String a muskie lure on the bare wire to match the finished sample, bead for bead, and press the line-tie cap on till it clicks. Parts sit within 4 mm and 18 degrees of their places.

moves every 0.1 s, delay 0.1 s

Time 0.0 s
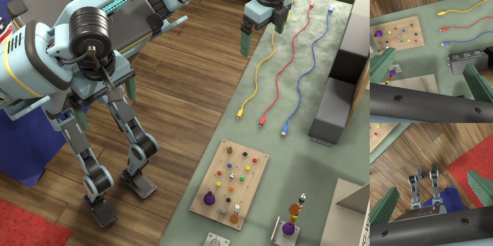C554 R460687394501600500423501436110e393669390 L549691450500600501577499564110e543672517

hold
B500498500
B500493500
B500485500
B500478500
B500472500
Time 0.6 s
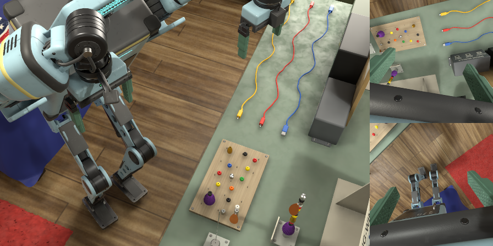C554 R458687392500600500423500436110e391669388 L546691448500600500577500564110e541672515

B500468500
B500467500
B500468500
B500469500
B500472500
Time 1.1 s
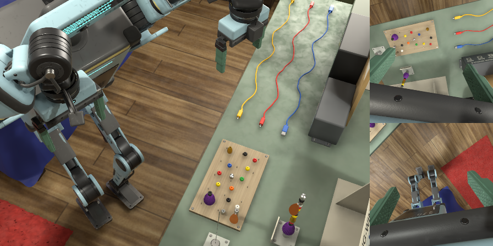C554 R445687382501600500423501436110e378669378 L534690437500600501577499564110e528672504

B500478499
B500484499
B500492500
hold
hold
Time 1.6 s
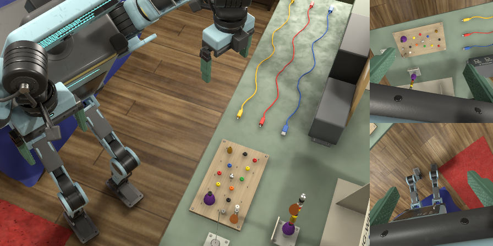C554 R437687374501600501423501436110e369669371 L525690430501600501577499564110e520672497

hold
hold
hold
L500501499500497500500
L500504500499492499500
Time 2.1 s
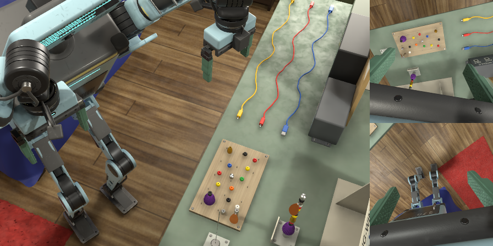C554 R437687375501600500423501436110e370669371 L526691430500600501576499564110e520672497

L499507499498486498500
L499509497497479497500
L499513496496471497500
L498516495494465496500e505504510
L498518495493460496500e506506510
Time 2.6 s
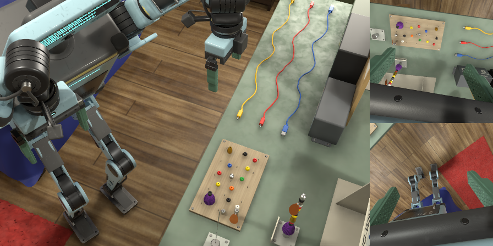C554 R437687375501600500423501436110e370669371 L525695429505600497552500586110e521672500

L498520495491457497500e508509508
L498520495490457498500e513517505
L497520494489457499500e516521501
L498520494488457500500e513518501
L498519494487457500500e510515503
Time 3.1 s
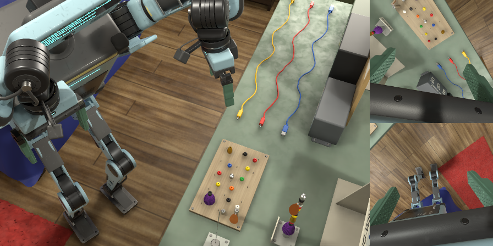C554 R437687375501600500423501436110e370669371 L524706426517598487470518594110e527679503

L497519495486457501500e508513503
L497519495484457502500e508513502
L498520494483458503500
L498520494483459503500e506511501
L498520495482459504500e507514499
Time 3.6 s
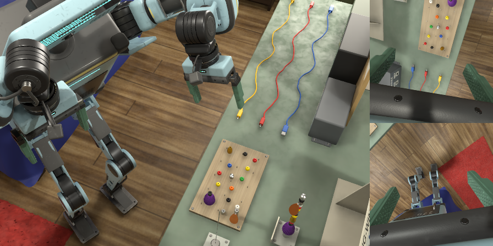C554 R437687375501600500423501436110e370669371 L523717423529593478414535536110e531686505

L497519495481460505500e505511499
L497519494480460506500e503506500
L498519495480461506500e502504500
L498518495479463507500
L498517495480467507500
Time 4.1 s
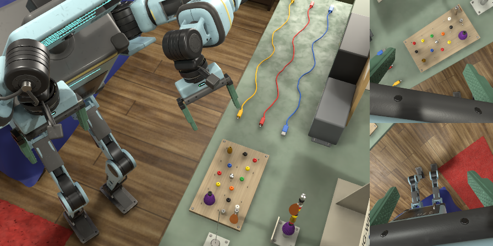C554 R437687375501600500423501436110e370669371 L521727420540587470413525457110e533691504

L498514496483472506500
L498511497487478505500
L499507498491486503500
L499505499494492502500
L500502500497496501500
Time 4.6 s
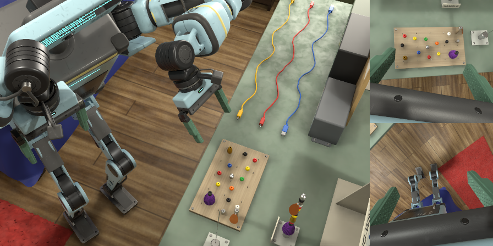C554 R437687375501600500423501436110e370669371 L520733418545582465438502422110e535694503

hold
hold
hold
L499507494500501500460
L499515486500501500460
L499527476500501500460e499506478
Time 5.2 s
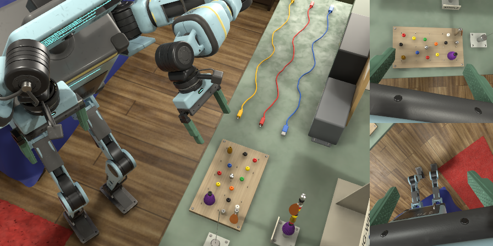C554 R437687375501600500423501436110e370669371 L520735417545582465439500421106e535695502

L499536469500501500460e498509471
L498541466500502500460
L497541465500502500460
L498541465500502500473
L498538467
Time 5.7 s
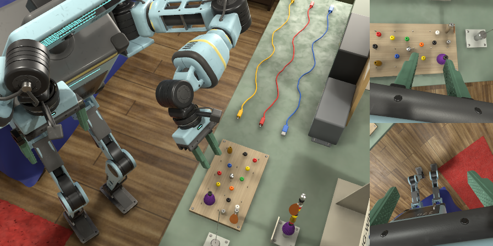C554 R437687375501600500423501436110e370669371 L519751403545582464437500422041e534702487

L498531474
L499521482499501499500e495508484
L500510491
L500503498500501500500
hold
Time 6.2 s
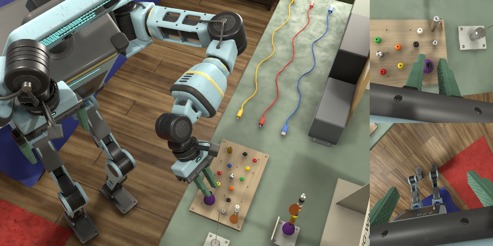C554 R437687375501600500423501436110e370669371 L519767389545582463436501423021e531708475

L500499500
L500500500
L501505500
L502511501
L502512501
